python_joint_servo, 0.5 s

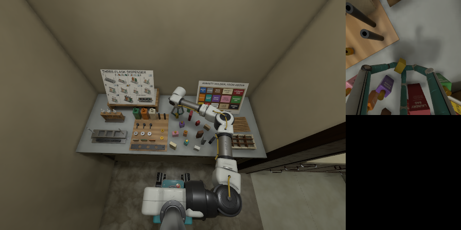R joints 84 16 -98 75 86 -79 118, 662 -26 65, 0 0 -100, 53 -85 -1, 14, tips 0 -27 200, 5 4 200, -5 4 200. Torso joints 410. Base. Camera 57 -2 1098, 50 2 -87, 3 -100 0
arm.servo_j([1.462, 0.281, -1.706, 1.316, 1.499, -1.377, 2.058])
arm.gripper.move(0.014)
arm.move_thumb(0.000, -0.027, 0.200)
arm.move_index(0.005, 0.004, 0.200)
arm.move_middle(-0.005, 0.004, 0.200)
torso.move(0.410)
base.move(0.000, 0.000, 0.000)

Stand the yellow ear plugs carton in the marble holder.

arm.servo_j([1.593, 0.592, -1.673, 1.722, 1.566, -1.474, 2.075])
arm.gripper.move(0.000)
arm.move_thumb(0.000, -0.012, 0.196)
arm.move_index(0.000, -0.005, 0.196)
arm.move_middle(0.000, -0.005, 0.196)
